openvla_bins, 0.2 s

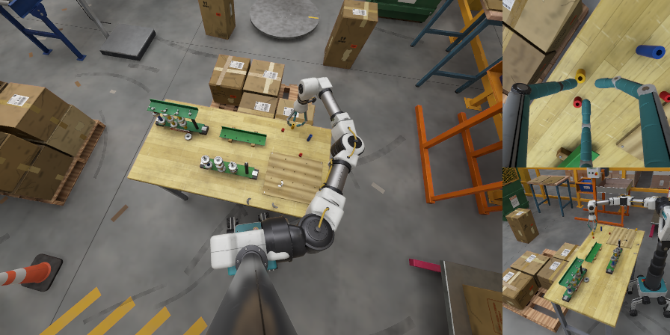R 273 -279 1144, 0 37 93, -9 93 -37, 33, tips 0 -23 199, 20 11 200, -20 12 199. Base. Camera 1046, 0 -36 -93

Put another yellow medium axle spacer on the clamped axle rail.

129 126 131 128 128 128 49 128 128 128 128 128 128 128 128 128 128 128 128
